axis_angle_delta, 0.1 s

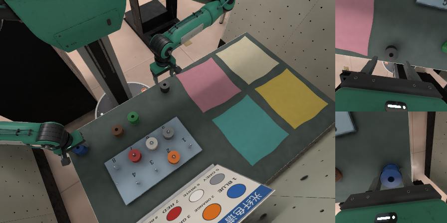R 356 -304 823, 1 1 -100, 0 -100 -1, 51. L 296 201 898, 1 0 -100, 0 -100 0, 78. Base. Camera 739 -59 1610, -36 22 -91, 56 83 -2

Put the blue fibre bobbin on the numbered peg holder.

right position: 0.1 0.1 1.6; gripper: 4.8
left position: 0.0 0.0 0.0
base: 0.0 0.0 0.0
